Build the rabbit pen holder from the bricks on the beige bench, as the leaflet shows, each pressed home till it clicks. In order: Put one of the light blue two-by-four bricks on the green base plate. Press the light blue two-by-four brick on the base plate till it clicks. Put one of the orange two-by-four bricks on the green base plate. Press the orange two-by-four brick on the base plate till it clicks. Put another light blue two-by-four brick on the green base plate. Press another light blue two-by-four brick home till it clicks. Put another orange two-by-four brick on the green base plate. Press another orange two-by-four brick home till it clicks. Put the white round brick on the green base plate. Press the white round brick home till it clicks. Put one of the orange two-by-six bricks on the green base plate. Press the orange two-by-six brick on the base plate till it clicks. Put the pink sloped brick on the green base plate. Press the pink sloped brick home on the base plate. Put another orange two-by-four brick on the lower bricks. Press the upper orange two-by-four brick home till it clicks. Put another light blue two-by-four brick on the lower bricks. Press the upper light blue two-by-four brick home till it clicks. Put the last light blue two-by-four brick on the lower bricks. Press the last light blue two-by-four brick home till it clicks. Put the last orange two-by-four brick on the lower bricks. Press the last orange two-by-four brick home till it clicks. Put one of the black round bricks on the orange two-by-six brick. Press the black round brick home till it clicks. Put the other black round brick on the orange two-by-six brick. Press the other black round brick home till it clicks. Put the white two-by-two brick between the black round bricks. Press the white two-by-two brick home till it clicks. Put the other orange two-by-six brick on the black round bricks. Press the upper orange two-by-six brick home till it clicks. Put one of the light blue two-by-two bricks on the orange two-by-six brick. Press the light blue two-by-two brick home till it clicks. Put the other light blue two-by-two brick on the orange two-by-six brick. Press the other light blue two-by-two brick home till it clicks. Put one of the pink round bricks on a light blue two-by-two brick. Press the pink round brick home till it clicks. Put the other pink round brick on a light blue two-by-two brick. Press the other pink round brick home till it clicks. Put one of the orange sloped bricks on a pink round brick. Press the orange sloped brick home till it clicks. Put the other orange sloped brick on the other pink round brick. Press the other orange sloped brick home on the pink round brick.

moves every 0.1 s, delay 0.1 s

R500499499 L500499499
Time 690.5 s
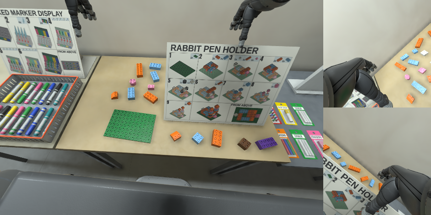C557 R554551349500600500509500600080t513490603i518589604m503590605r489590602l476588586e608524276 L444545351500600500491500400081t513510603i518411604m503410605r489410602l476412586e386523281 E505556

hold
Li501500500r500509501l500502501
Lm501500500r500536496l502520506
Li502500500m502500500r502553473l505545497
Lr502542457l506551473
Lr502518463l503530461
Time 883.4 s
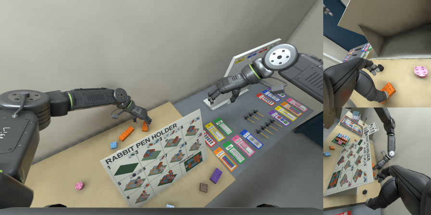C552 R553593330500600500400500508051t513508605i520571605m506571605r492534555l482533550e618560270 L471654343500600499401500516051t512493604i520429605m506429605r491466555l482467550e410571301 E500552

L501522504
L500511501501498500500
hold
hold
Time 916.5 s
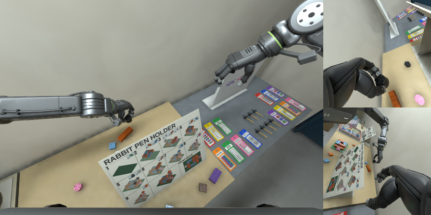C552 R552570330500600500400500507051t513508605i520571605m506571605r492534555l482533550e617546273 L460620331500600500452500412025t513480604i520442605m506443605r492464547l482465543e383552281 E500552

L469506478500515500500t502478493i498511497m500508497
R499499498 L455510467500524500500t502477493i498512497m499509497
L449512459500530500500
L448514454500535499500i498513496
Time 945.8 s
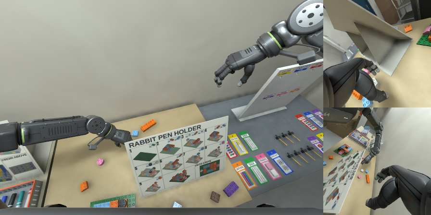C552 R552570330500600500400500507051t513508605i520571605m506571605r492534555l482533550e617546273 L456655314498600499400498502051t512493605i520429605m506429606r492467556l482467550e384572278 E500552

L528520533502476498500e527513525
L518521518502485499500e520511516
L508516506
hold
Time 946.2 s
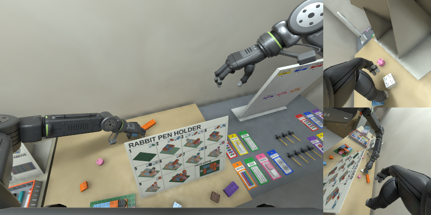C552 R552570330500600500400500507051t513508605i520571605m506571605r492534555l482533550e617546273 L465661327500600499404500471051t512493605i520429605m506429606r492467556l482467550e392575286 E500552

hold
L501501499
hold
hold
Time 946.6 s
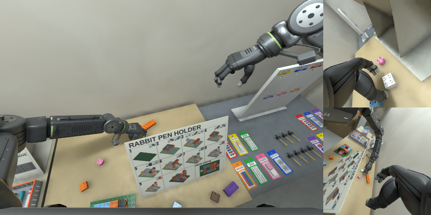C552 R552570330500600500400500507051t513508605i520571605m506571605r492534555l482533550e617546273 L466663328500600500405500469051t512493605i520429605m506429606r492467556l482467550e394577287 E500552

L501504499500501500500
L502510500500502500500t500498500i500503500m500503499
L502515500t500492500i500508500m500509499
L501518500t500489500i500512500m500512500
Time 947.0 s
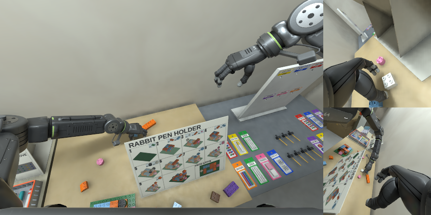C552 R552570330500600500400500507051t513508605i520571605m506571605r492534555l482533550e617546273 L466665328500600500405500470050t512492605i520430605m506430606r492467556l482467550e395578287 E500552

L500515499t500489500i500512500m500511500
L500511498t500494500i500505500m500505500
L499506499t500496500m500503500
Lt502485496i499509498m499507498r500500499l500500499
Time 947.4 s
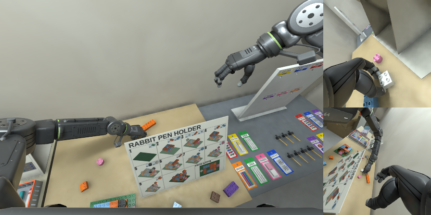C552 R552570330500600500400500507051t513508605i520571605m506571605r492534555l482533550e617546273 L467670328500600500404500471028t512482605i520441606m506442605r492467556l482467550e397581287 E500552

Lt504469488i498518495m499514494r500500497l500500498
Lt505463482i497522492m499516492l501500498
Lt505471488i497521493m500508496r500500497l501500498
Lt506479493i496522494m500502501l501500498
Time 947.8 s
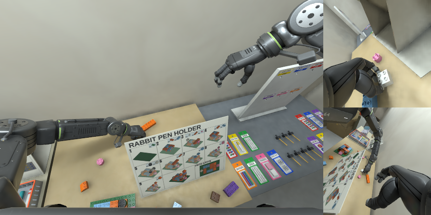C552 R552570330500600500400500507051t513508605i520571605m506571605r492534555l482533550e617546273 L467671328500600500404500471015t510475603i521439606m505456600r492467553l482467548e397582288 E500552

Lt507486496i497519495m500496503r500500498
Lt507491498i497516496m500495503r500500498l500500498
L498493496500502500500t506496499i498513497m500493503r500500498
L493480493500505500500t505498500i497512498m500494503r500500498l500500498
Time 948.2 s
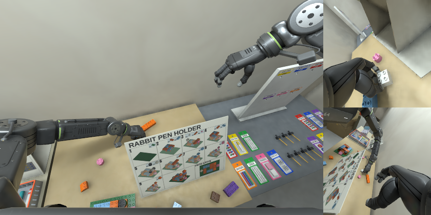C552 R552570330500600500400500507051t513508605i520571605m506571605r492534555l482533550e617546273 L467671328500600500404500471016t511476604i522438606m505454601r492467551l483467546e397582288 E500552

L482471486500510500500t503498500i498510499m500495502r500499499l500499499
L468471476500516500500t501497500i499508499
L458476465500521500500i499506499m501498501r500498501l500499501
L453482458500525500500t500495499r500499502l500500502
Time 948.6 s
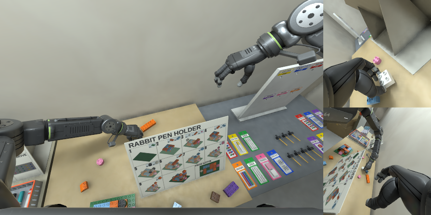C552 R552570330500600500400500507051t513508605i520571605m506571605r492534555l482533550e617546273 L462664324500600500402500480024t514482605i520442606m505448604r492466549l482466544e391577284 E500552

L453486453500528499500t500495499i499505499m500499500e471485466
L455488449499530499500t500496499i500504499m500499500r500501502l500501502
L460490444499531500500r500501502
L468490440499531500500t501495499i500505499
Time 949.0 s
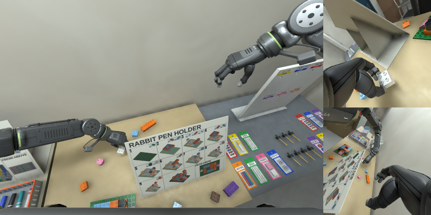C552 R552570330500600500400500507051t513508605i520571605m506571605r492534555l482533550e617546273 L447658310500600501400500509025t513482605i520442606m505447605r492465551l482466547e381572272 E500552

L478490437499532500500t501491498i499507498m500502499
L489489434499532500500t501488498i498508498m500503499r500499498l500499498
L501489434499532500500t502487498i498509498m500503499r500500498l501499498
L514489435499532501500t502487497m500503499r500500498
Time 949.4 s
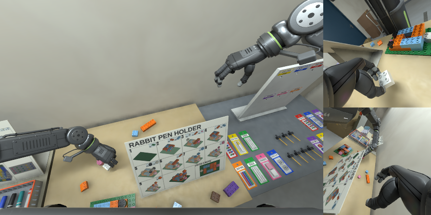C552 R552570330500600500400500507051t513508605i520571605m506571605r492534555l482533550e617546273 L438655291500600501410500544023t512481604i520442606m505448604r492466552l482467547e375568262 E500552

L525490437499532501500t502489498m500501500r499500498l500499498e503503507
L534490441499531500500t502493499i499509498m500499501r499500498l500500498
L541492446499530500500t502495499i499508498m500498501r500499498l500500499
L547494450499529500500t502496499i499507498m500497500r500499500
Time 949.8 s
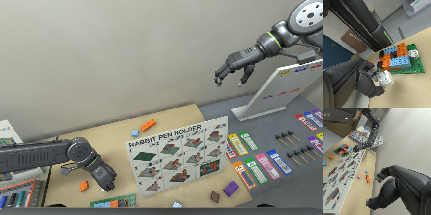C552 R552570330500600500400500507051t513508605i520571605m506571605r492534555l482533550e617546273 L445652270500600501431499572022t512480605i520441606m505450604r491466549l482465544e375569262 E500552

L550497454499528500500t502497499m500498500l500500501
L550502458500525500500i499505499m500498501r500500502l500501502
L542508467500520499500t502492499i499506499m500500501
L528514478500513499500t502487498i499508498m500503499
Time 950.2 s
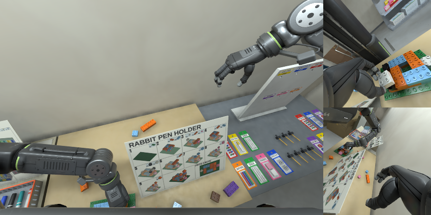C552 R552570330500600500400500507051t513508605i520571605m506571605r492534555l482533550e617546273 L460651255499600500457500590025t513482604i520442606m505447605r492465550l482466545e385579275 E500552

L514515488500507499500t502481496i499512497m499506497r500500499l500499499
L505512495t502485496i499511497m500504498r500499498
L501508498t502490498i499510498m500501500l501499498
Lt502494499i498509498m500497501r500499498l500499498
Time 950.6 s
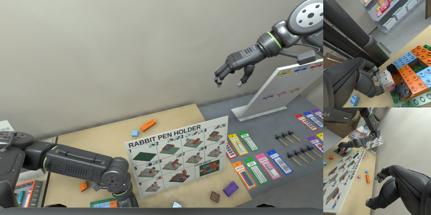C552 R552570330500600500400500507051t513508605i520571605m506571605r492534555l482533550e617546273 L467655250500600500468500595020t512479604i521441606m505451603r492465549l482466545e394587281 E500552

Lt502496499i498508498m500496501l500500499
L500500499t502497499m500497501r500501500l500500501
Li499507499m500498501r500501502l501501502
Lt502494499r500501503
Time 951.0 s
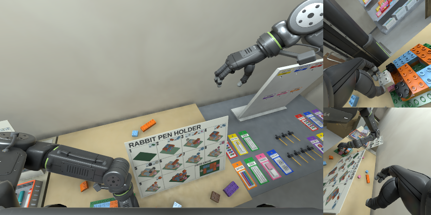C552 R552570330500600500400500507051t513508605i520571605m506571605r492534555l482533550e617546273 L467657249500600500468500595024t512481604i520442606m505448604r492464548l482465544e394588281 E500552

Lt502488498i499508498m500502499r500500502
L502499499499498501500t502485497i499510497m500504498r500499499l500500499
L503500499497497502500t502487497m500503499
L503505499t502490498i499510498m500501500r500500498
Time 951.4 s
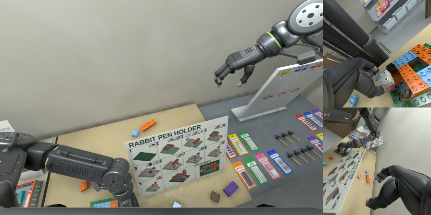C552 R552570330500600500400500507051t513508605i520571605m506571605r492534555l482533550e617546273 L468656249500600500468500595022t512480604i520441606m505449603r492465550l482466545e394588281 E500552

L502510499t502492499i498509498m500498501r499500498l500499499
L500514499500499500500t502494499i498508498
L499514498t502496499m500497501r499500500
L495511498i499507499r500500502l500501501
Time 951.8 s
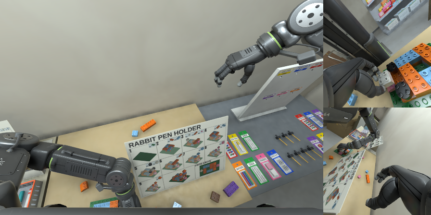C552 R552570330500600500400500507051t513508605i520571605m506571605r492534555l482533550e617546273 L468659249498600498466502594022t512480605i520441606m505449604r491465548l482465544e396589281 E500552

L492506498t501496500i500506499l500501502
L489502498t501491499i499507499m500501500r500501502
L489501497t501487498i499509498m500503499r501500500l501500500
L492501498t501490498i499508498m500502500r500499498l501499499
